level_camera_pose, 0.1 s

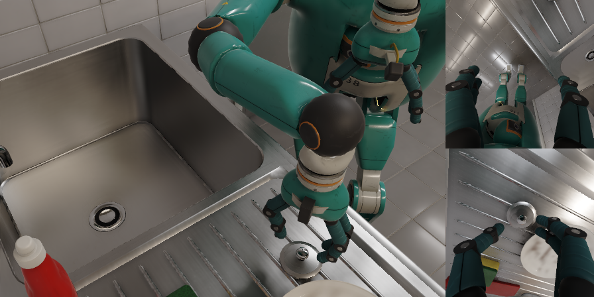R 119 576 378, -1 100 1, 90 1 -45, 53, tips 0 -35 146, 12 35 147, -12 34 147. L 230 461 552, 0 100 0, -99 0 17, 126, tips 0 75 145, 12 -74 147, -12 -74 147. Camera 912, 0 71 70, 100 0 0
R530644344499600501590501455053t500500500i500500500m500500500 L557615388500600500401500517126t500500500i500500500m500500500

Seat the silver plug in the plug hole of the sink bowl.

R530645344499600501590501456043t500505500i500495500m500495500
